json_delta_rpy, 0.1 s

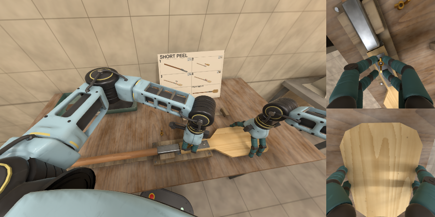R 470 -280 861, 0 0 -100, -90 -43 0, 112, tips 19 -74 125, 19 77 124, -19 77 123, -19 -75 124. L 347 -25 902, 0 0 -100, 100 1 0, 8, tips 19 11 131, 19 -13 132, -19 -12 132, -19 13 132. Base. Head 17 49. Camera 127 22 1358, 63 20 -75, 30 -96 0

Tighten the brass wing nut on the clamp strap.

{"left": {"rotation": {"roll": 0.0, "pitch": 0.0, "yaw": -3.3}, "grip": 0.00, "thumb": {"thumb_x": 0.0, "thumb_y": -2.2, "thumb_z": 0.0}, "index": {"index_x": 0.0, "index_y": 2.0, "index_z": 0.3}, "middle": {"middle_x": 0.0, "middle_y": 2.1, "middle_z": 0.0}, "ring": {"ring_x": 0.0, "ring_y": -2.0, "ring_z": 0.3}}}
